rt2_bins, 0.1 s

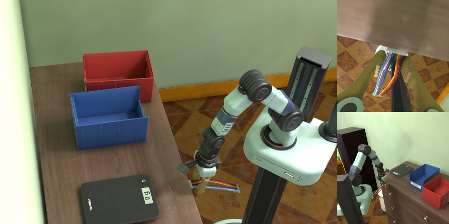R 279 -157 939, 7 -7 -100, -71 -70 0, 29. Camera 1314 227 2385, -62 -31 -72, -51 85 7

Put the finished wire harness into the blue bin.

0 129 128 128 128 128 128 255
